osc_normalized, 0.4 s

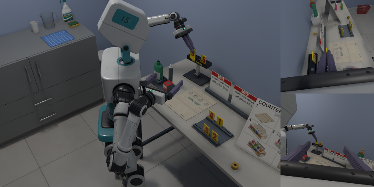R 269 -250 480, 59 81 -7, 81 -59 4, 128. L 512 317 288, 42 -60 -68, -81 -58 1, 3. Base. Camera 115 -1384 1323, 1 78 -63, 100 -5 -4

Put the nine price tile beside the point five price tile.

[0.000, 0.000, 0.000, 0.000, 0.000, 0.000, -1.00, 0.247, 0.327, -0.170, 0.003, -0.001, 0.025, 1.00, 0.000, 0.000, 0.000]
